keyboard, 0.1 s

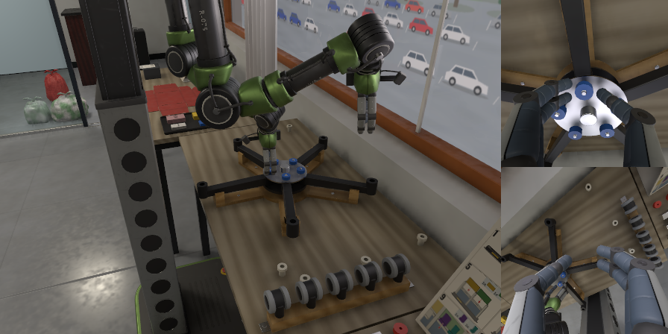R 275 379 859, 11 99 4, -20 6 -98, 36, tips 0 -27 146, 12 26 147, -12 26 147. L 44 638 1094, 3 100 -2, -8 2 100, 36, tips 0 27 145, 12 -26 146, -12 -26 146. Base. Camera 740, -2 50 86, 100 3 0

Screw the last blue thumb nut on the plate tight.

R> x1 L> f2 q5 j1
